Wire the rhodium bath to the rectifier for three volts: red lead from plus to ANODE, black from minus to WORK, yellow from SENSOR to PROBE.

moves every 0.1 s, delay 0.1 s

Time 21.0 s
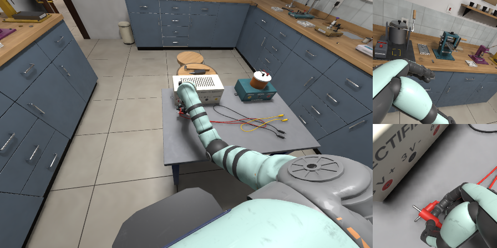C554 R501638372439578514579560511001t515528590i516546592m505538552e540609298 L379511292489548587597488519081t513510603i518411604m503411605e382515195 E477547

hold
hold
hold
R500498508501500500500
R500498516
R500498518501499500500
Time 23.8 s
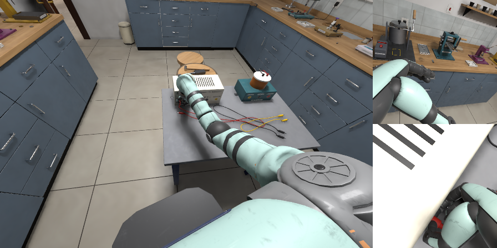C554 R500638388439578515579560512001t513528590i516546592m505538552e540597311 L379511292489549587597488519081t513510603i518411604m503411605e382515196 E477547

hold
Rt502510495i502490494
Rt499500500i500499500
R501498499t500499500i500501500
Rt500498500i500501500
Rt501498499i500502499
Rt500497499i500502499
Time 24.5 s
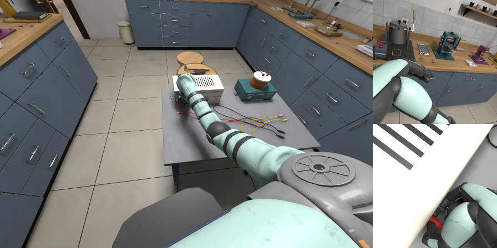C554 R500638388439577515579560512004t513526590i515548593m505538552e540598311 L379511292489548587597488519081t513510603i518411604m503411605e382515195 E477547

Rt500492501i499511499m500499504
Rt501494501i499510499m500500505
Rt501497501i499507500m500500506
Rt501501500m500500505
R504495498m500500504
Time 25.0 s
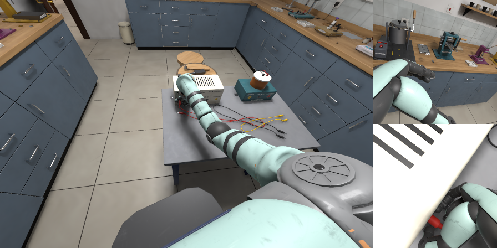C554 R500638388439578515579560512016t513519591i514558592m505537557e540598311 L379511292489548587597488519081t513510603i518411604m503411605e382515195 E477547

R509488497m500499503
R513480492m500500502
R515474485500499500500e504510492
R507474478503495499500m500500501e501513486
R491478471507487497500e497516481
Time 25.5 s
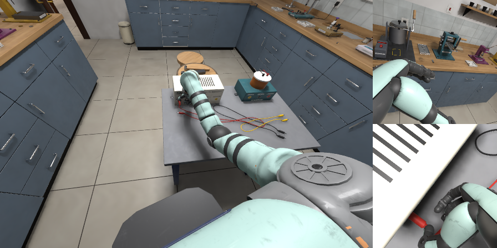C554 R505631384438577515579560513014t514521591i514558592m505537562e542601308 L379511292489548587597488519081t513510603i518411604m503411605e382515195 E477547

R476486468509481496500e498516481
R468493471511478496500e502513485
R464497473512477496500e505509489
R464498473512476496500e506507492
R464498473512476496500e508505497
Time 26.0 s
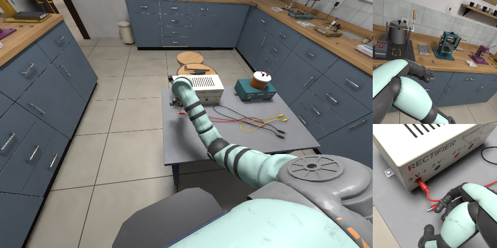C554 R492625369440580509572549549014t514521591i514558592m505536562e542609299 L379511292489548587597488519081t513510603i518411604m503411605e382515195 E477547

R464498474512476496500e513499506
R465498474511476496500e512496508
R465498473511476496500e506496506
R464498473512476497500e501497506
R464498474512476497500e499495507
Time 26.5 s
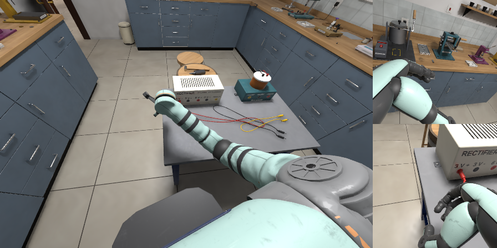C554 R472624354445584502545528585014t514521591i514558592m505536562e546610300 L379511292489548587597488519081t513510603i518411604m503411605e382515195 E477547

R464497474512476496500e496493508
R465497474512477496500e493492508
R470498477510479497500e493492508
R477498482508484498500e494493507
R486498488505489499500
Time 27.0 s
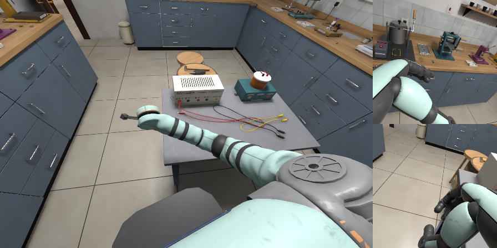C554 R453624341452588499506505600014t514521591i514558592m505536562e544606303 L379511292489548587597488519081t513510603i518411604m503411605e382515196 E477547

R495498495
hold
hold
hold
hold
B501497499
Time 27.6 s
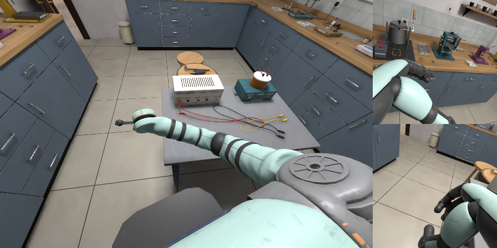C554 R449624338453588498497500600014t514521591i514558592m505536562e543605304 L379511292489548587597488519081t513510603i518411604m503411605e382515196 E477547

B503488496
R502499500 B505474491
B507462487
B510452484
B511445481
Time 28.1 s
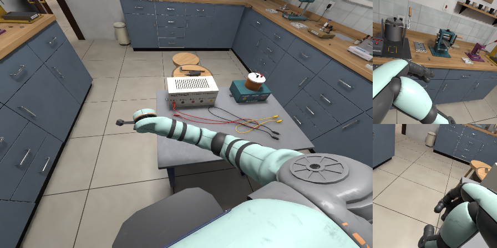C554 R451624339453588499497500600014t514521591i514558592m505536562e546605306 L380511293489548587597488519081t513510603i518411604m503411605e384515198 E477547

B511441479
B511441480
B511444481
B510451483
B508461486
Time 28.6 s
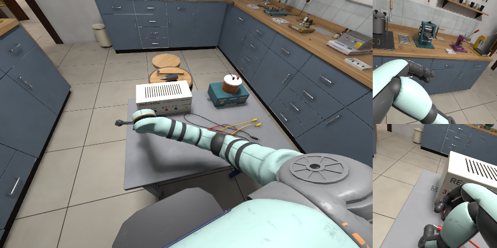C555 R449624337453588498497500600014t514521591i514558592m505536562e542605304 L379511292489549587598488519081t513510603i518411604m503411605e381515195 E477547

B505473490
B503485495
hold
hold
hold
